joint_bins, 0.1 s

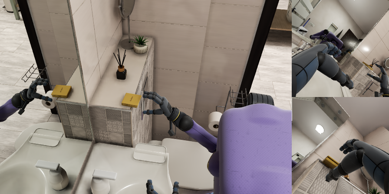R joints 9 0 -2 128 -44 -5 42, 523 -236 1138, 100 -4 0, 0 0 100, 83, tips 24 -6 106, 26 92 107, 7 92 107. L joints -2 29 -18 144 15 -25 91, 400 104 1076, 33 -95 0, -92 -32 -24, 83, tips 17 11 104, 26 -92 107, 7 -92 107. Torso joints 334. Camera 364 656 1985, 13 -73 -67, -98 -18 0

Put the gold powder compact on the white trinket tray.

128 128 128 128 128 128 128 255 126 132 128 128 126 128 128 126 128 128 128 128 128 128 128 128 255 128 128 128 128 128 128 128 128 128 128
